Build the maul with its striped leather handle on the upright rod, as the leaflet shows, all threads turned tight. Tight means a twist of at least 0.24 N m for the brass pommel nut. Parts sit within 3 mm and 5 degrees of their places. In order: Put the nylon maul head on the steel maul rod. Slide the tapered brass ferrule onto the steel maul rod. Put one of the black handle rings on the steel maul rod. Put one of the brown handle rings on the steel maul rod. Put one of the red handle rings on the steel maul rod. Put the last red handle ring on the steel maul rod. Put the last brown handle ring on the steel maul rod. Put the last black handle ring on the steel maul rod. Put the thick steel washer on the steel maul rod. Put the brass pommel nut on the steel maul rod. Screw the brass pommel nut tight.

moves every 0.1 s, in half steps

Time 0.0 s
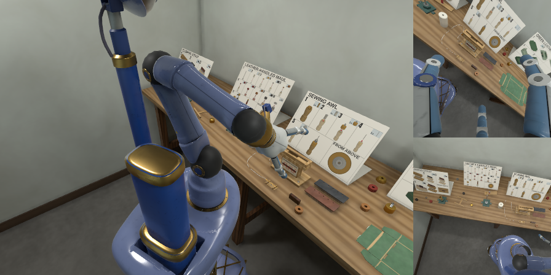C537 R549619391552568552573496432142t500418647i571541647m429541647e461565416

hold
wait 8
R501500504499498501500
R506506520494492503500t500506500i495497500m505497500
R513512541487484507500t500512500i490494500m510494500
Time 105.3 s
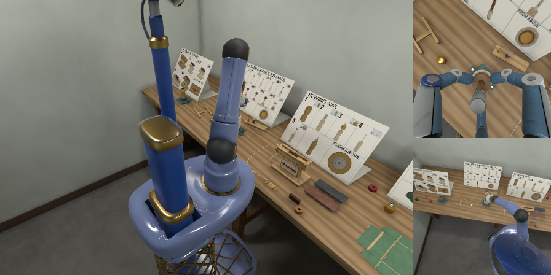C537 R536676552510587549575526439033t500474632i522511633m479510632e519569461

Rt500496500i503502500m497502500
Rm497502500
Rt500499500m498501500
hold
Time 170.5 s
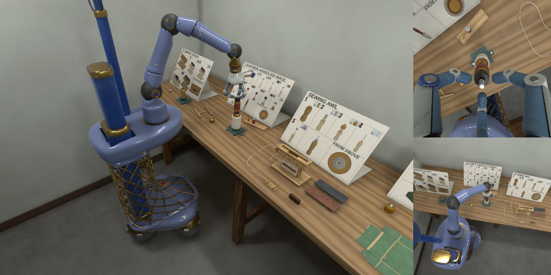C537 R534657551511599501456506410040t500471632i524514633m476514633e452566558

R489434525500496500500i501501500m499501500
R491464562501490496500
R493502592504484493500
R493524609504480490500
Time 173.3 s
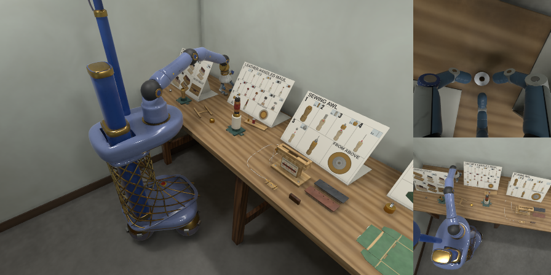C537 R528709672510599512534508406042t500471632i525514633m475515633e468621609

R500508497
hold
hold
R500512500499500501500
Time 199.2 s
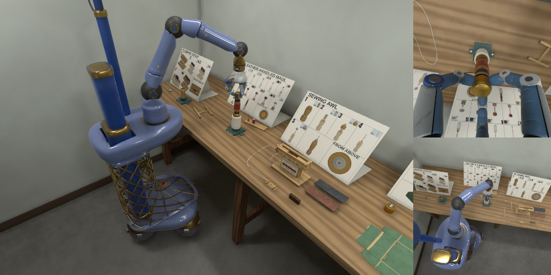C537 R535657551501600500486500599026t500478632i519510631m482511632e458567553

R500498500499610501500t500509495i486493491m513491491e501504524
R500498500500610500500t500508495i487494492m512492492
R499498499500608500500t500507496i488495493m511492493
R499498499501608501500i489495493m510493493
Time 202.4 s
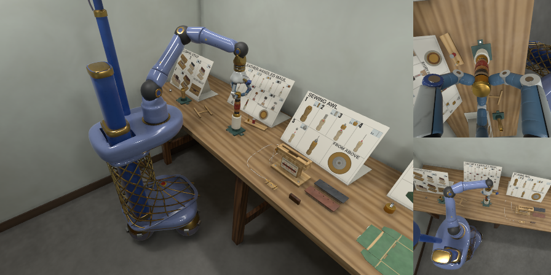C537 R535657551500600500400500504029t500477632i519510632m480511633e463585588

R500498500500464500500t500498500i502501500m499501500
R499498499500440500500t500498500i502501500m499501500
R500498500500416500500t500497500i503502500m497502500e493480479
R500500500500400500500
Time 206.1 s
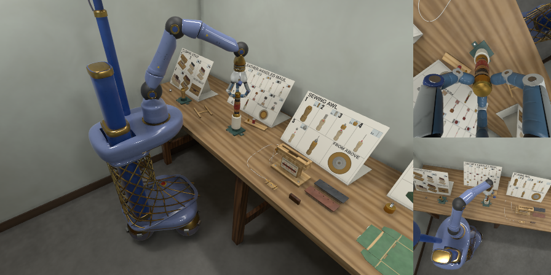C537 R535657551500600500417500555032t500477633i521512632m479512632e458568550

R500500500500532500500t500500499i498499499m502499499
R500500500500550500500t500506496i490494494m510494494
R500500500500576500500t500512492i484490488m516490488
R500500500500598500500t500515491i481489485m519488485
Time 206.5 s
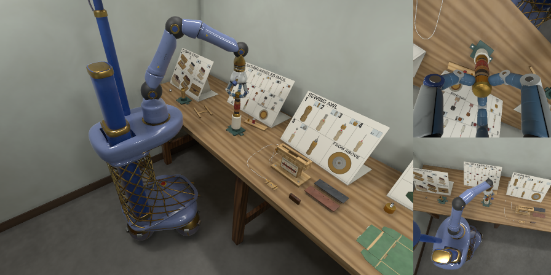C537 R535657551500600500442500581026t500478631i519510631m482511631e458568552

R500498500500606500500i480490485
R500498500499608501500t500514491i481490486m518489486
R500498500499608501500t500512493i483491488m516490488
R500498500500610500500t500511493i484492489m515490489
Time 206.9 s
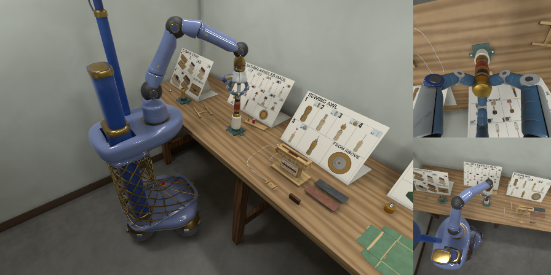C537 R535657551500600500516500599026t500479632i519510631m482511631e458568555

R500498500500610500500t500510494i486493491m513491491
R500498500500608500500t500509495i487494492m512492492
R500498500500608500500t500508495m511492492e500504525
R500498500500608500500i488495493m510492493
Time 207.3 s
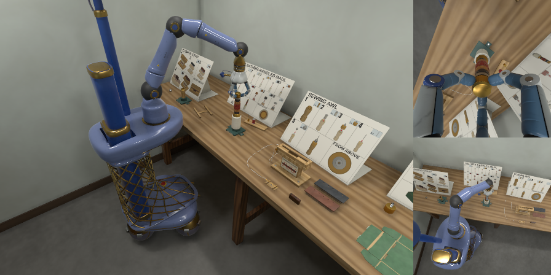C537 R535657551500600500582500558026t500478632i518510631m482511631e458569559

R500498500500608500500t500507495i489495493m510493493
R500498497500608500500m509493493
R499498499500610500500t500507496m509493494
R500498500499610501500i489496494
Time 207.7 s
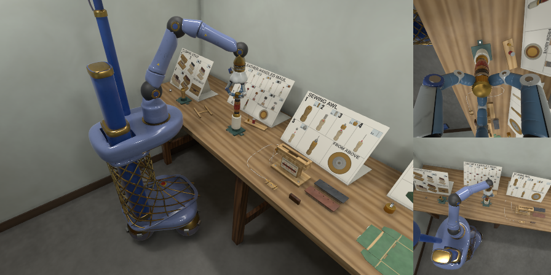C537 R535657551500600501598500482026t500478632i518510631m482511631e458570563

R500498500499608501500
R500498500500608500500i490496494
R499498499499608499500e501512533
R499498499497608500500
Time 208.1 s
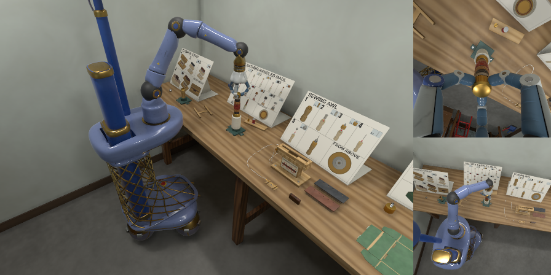C537 R535657551500600500557500418026t500478632i518510631m482510631e459572569

R500498500499608501500
R500498500500608500500
R500498500500608500500
R500498500500610500500
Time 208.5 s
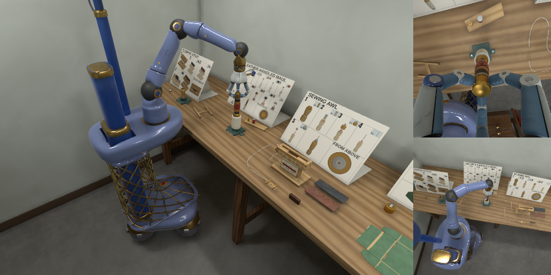C537 R535657551500600500481500402026t500478632i518510631m482510631e460575575

R500498500499610501500
R499498499499608501500e508526540
R500498500499608499500
R500498500500608500500
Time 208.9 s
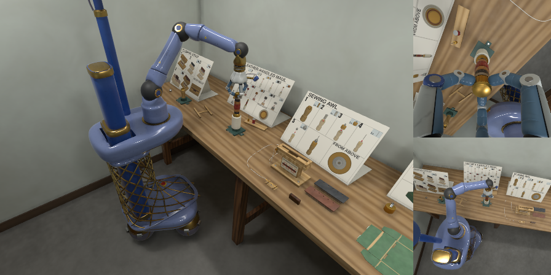C537 R535657551500600500417500445026t500478632i518510631m482510631e461580583

R499498499500608500500t500506496m508493494
R500498500499602501500
R500498500499566501500
hold
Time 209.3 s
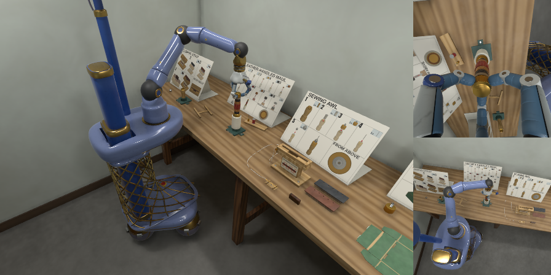C537 R535657551500600500400500508026t500478632i518510631m481510631e463585588

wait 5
R499496499
Rt500506497i492497495m508494495
Rt500504497i494498496m506496496
R500496500
hold
R500496500500498500500t500502499i497499498m503497498
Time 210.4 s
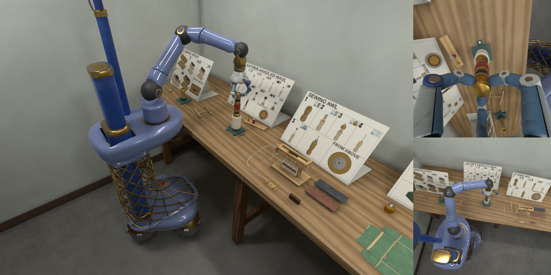C537 R535657551500600500400500509027t500478632i518510631m481510632e463585588

R500496500501494499500t500500501i499500500m501500500
R500498500501486499500t500499500i501500500m499500500
R500498500500474500500t500498500i502501500m499501500e499498496
R500498500500452500500t500498499m499501499
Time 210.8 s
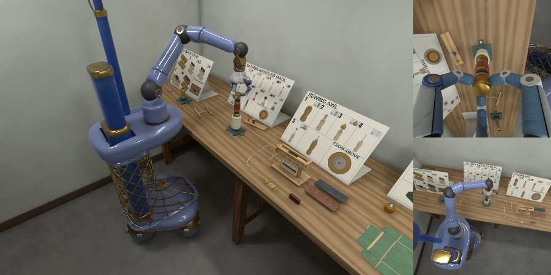C537 R535657551500600500400500499030t500476632i519511632m479511632e463584587

R500500500500428500500t500497500i502501500m498501500
R499500499500408500500t500497500i503502500m497502500
R500500500500396500500m498502500
R500498500500390500500
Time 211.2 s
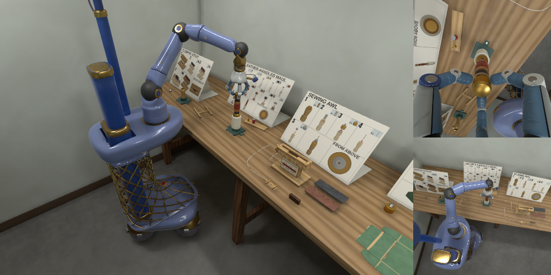C537 R535657551500600500420500440036t500473632i522512632m477513632e461580582

R500498500500388500500
R499498501500388500500i501501500e493478470
R500500500500388500500i501501501
R500500500500388500500t500500501
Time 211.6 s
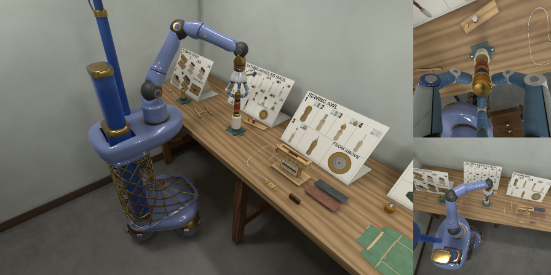C537 R535657551500600499489499401038t500473632i523513632m476513632e460575575

R500498500501388499500
R500498500503390500500
R500500500500390500500
R500500500500388500500
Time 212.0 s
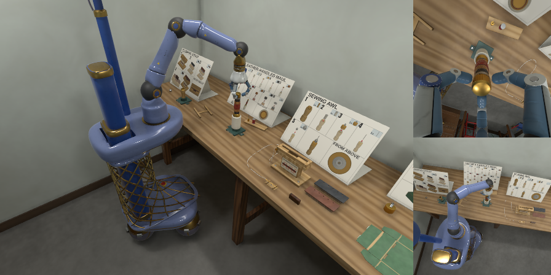C537 R535657551500600500564500423039t500473633i524514632m476513632e459571567

R500500500500388500500e497492477
R499500499501390501500
R500500500501390501500
R500498500500388500500
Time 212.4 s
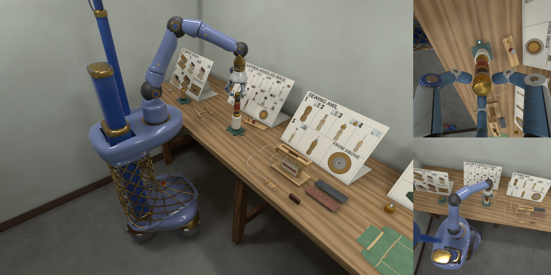C537 R535657551500600500600500494039t500473633i524514632m476513632e458570562

R499498501501388499500
R499500501501388499500
R500500500500388500500
R500500500500390500500
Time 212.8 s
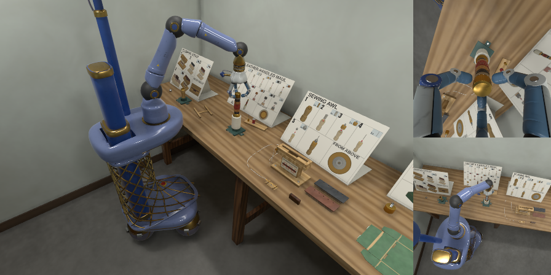C537 R535657551501600500572499569039t500473633i524514632m476513632e458568557

R500500500500390500500e501498487
R500500500500388500500
R500500500500388500500
R500500500500388500500
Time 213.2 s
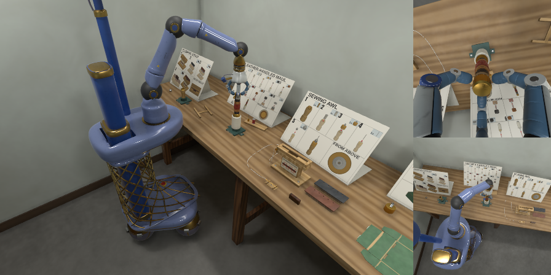C537 R535657551501600500500500600039t500473633i524514632m476513632e458568554

R500500500500388500500
R500498500500388500500
R500498500501390499500
R499498499501414499500
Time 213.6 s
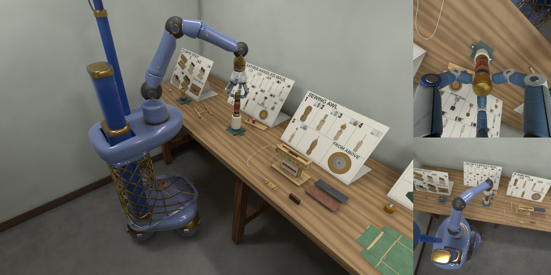C537 R535657551500600500427500568039t500473633i524514632m476513632e458567550

R500500500500456500500
R500500500
hold
hold
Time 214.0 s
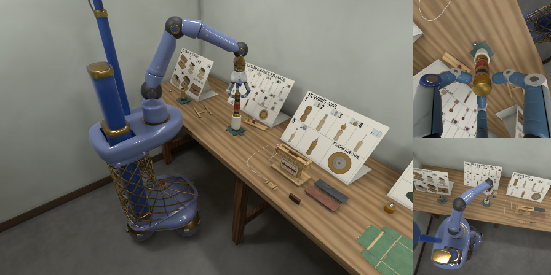C537 R535657551500600500415500553039t500473633i524514632m476513632e458567549

Rt500505500i496498500m504498501
R500500500500504500500
R500500500500508500500t500505500i496497500m504498500
R500500500500514500500t500501500i499499500m502499500
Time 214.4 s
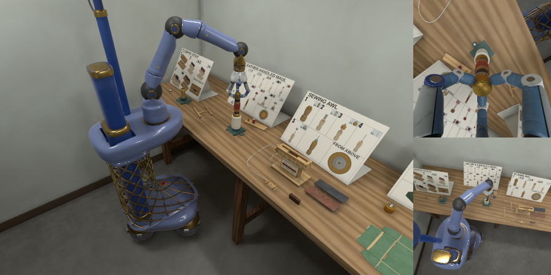C537 R535657551500600500417500556030t500477633i520511633m480512633e458567550

R500500500500532500500t500506496i491494494m510494494
R500500500500552500500t500510493i485492489m516491489
R499500499500576500500t500511493i484492489m515491489
R500498500500596500500e500502520
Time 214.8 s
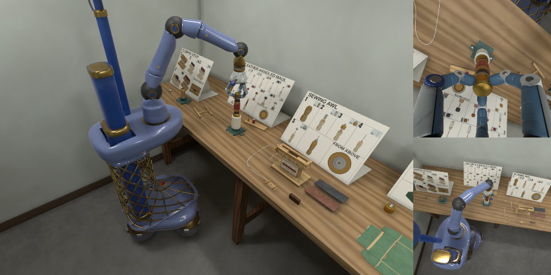C537 R535657551501600500449500586026t500479632i519510631m482510632e458567551

R500498500500606500500i484492489m515491489
R499498501500608500500
R499498499499608501500i485492490m515491490
R500498500500608503500t500509494i486493491m513492491
